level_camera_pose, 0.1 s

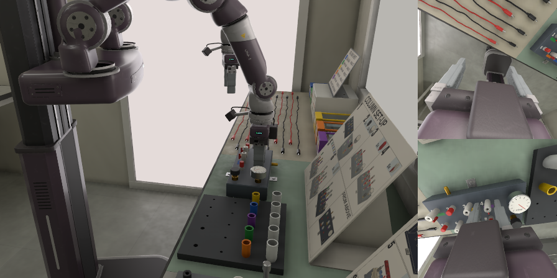R 142 444 900, 1 100 0, -23 0 -97, 32. L 75 314 1265, 0 100 0, 6 0 -100, 94. Base. Camera 1297, 0 38 92, 100 1 0
R536611475501600500477500403032 L519578566500600500506500400094 B500500500

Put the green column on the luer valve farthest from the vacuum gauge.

R536608475
